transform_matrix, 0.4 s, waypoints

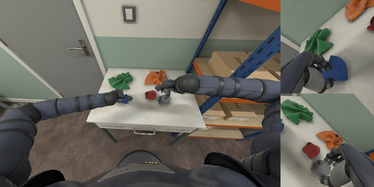R 453 -181 963, 0 0 -100, 100 5 0, 35, tips 15 22 124, 21 72 125, 4 71 125, -13 72 122, -27 74 109. L 536 99 825, 10 -1 -100, -99 9 -10, 20, tips 15 -28 125, 21 -63 126, 4 -64 125, -12 -64 121, -28 -63 109. Base. Head -5 52. Camera 124 -7 1408, 61 -5 -79, -9 -100 0
right matrix: -0.050 0.999 0.003 0.453 0.999 0.050 0.003 -0.181 0.002 0.004 -1.000 0.963; gripper: 0.035; thumb: 0.015 0.022 0.124; index: 0.021 0.072 0.125; middle: 0.004 0.071 0.125; ring: -0.013 0.072 0.122; little: -0.027 0.074 0.109
left matrix: -0.091 -0.991 0.096 0.536 -0.996 0.090 -0.010 0.099 0.001 -0.097 -0.995 0.825; gripper: 0.020; thumb: 0.015 -0.028 0.125; index: 0.021 -0.063 0.126; middle: 0.004 -0.064 0.125; ring: -0.012 -0.064 0.121; little: -0.028 -0.063 0.109
base: 0.000 0.000 0.000
head: -0.088 0.907

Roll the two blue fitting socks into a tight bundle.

right matrix: -0.050 0.999 0.003 0.453 0.999 0.050 0.002 -0.181 0.002 0.003 -1.000 0.963; index: 0.021 0.072 0.126; ring: -0.013 0.071 0.121; little: -0.028 0.073 0.109
left matrix: -0.091 -0.994 0.053 0.530 -0.996 0.091 0.001 0.101 -0.006 -0.053 -0.999 0.821; gripper: 0.000; thumb: 0.015 -0.036 0.124; index: 0.021 -0.060 0.126; middle: 0.004 -0.056 0.125; ring: -0.012 -0.058 0.121; little: -0.028 -0.053 0.110
head: -0.086 0.907
